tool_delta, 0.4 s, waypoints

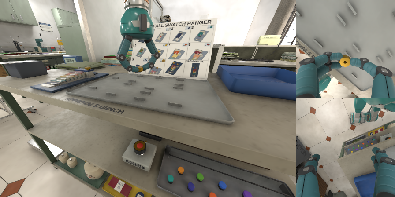R 308 -118 -108, 0 100 -1, -74 1 67, 126, tips 0 -75 146, 12 74 147, -12 74 147. L -27 65 315, 1 100 0, 89 -1 45, 16, tips 0 18 128, 12 -15 130, -12 -15 130. Base. Camera 138, 0 45 89, 100 0 0

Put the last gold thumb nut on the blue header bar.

R500500500500500500500i500500500 L569459500500500423485t500495498i500503498m500504498 B500500500
